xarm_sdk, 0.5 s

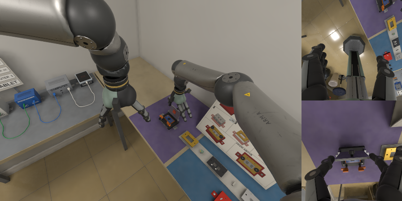R 681 -159 942, -2 -1 -100, -81 -59 2, 90, tips 0 -55 145, 23 103 129, 0 53 147, -23 103 129. L 402 86 1225, 0 0 -100, 0 -100 0, 126, tips 0 76 145, 23 -74 147, 0 -74 147, -23 -74 147. Base. Camera 137 0 1588, 69 0 -72, 0 -100 0
right.set_servo_cartesian([680.7, -158.6, 942.5, 178.8, 0.2, -53.8])
right.set_gripper_position(607)
right.move_thumb(0.0, -54.8, 145.0)
right.move_index(23.0, 102.9, 128.8)
right.move_middle(0.0, 53.0, 146.6)
right.move_ring(-23.0, 102.5, 129.1)
left.set_servo_cartesian([402.3, 86.4, 1225.0, -180.0, 0.2, 0.0])
left.set_gripper_position(850)
left.move_thumb(0.0, 75.7, 144.9)
left.move_index(23.0, -74.0, 146.6)
left.move_middle(0.0, -74.0, 146.6)
left.move_ring(-23.0, -74.0, 146.6)
base.move(0.0, 0.0, 0.0)

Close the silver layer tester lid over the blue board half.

right.set_servo_cartesian([680.4, -159.1, 942.4, 178.8, 0.1, -53.8])
right.set_gripper_position(459)
right.move_thumb(0.0, -48.7, 145.0)
right.move_index(23.0, 100.8, 130.4)
right.move_middle(0.0, 42.5, 146.5)
right.move_ring(-23.0, 101.2, 130.5)
left.set_servo_cartesian([402.0, 86.7, 1225.1, -180.0, 0.2, 0.0])
